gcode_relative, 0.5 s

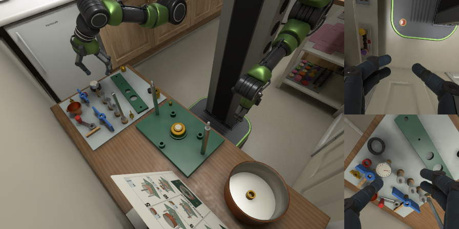R 544 -258 951, 0 1 -100, -75 66 1, 61, tips 0 -39 146, 12 38 146, -12 38 147. L 151 221 728, 0 0 -100, -100 0 0, 34, tips 0 26 146, 12 -25 147, -12 -25 147. Base. Camera 725 387 1429, -39 -46 -80, -72 70 -4

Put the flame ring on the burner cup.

T1 G91 G1 X14.8 Y-67.6 Z-73.9 A-0.2 B-0.1 C0.5 S60.7
T2 G91 G1 X0.0 Y0.0 Z0.0 A0.0 B0.0 C0.0 S34.2
